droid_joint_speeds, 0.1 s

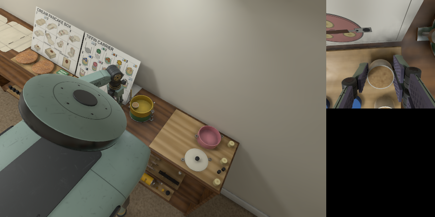R joints -100 99 83 121 78 91 -19, 544 253 41, 0 0 -100, -5 -100 0, 39. Torso joints 552. Base. Camera -34 -275 1037, 57 21 -79, 52 -84 15

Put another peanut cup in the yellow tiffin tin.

[-0.03, 0.26, -0.36, 0.03, -0.41, 0.14, -0.52, 0.71, 0.000, 0.000, 0.000, 0.00]
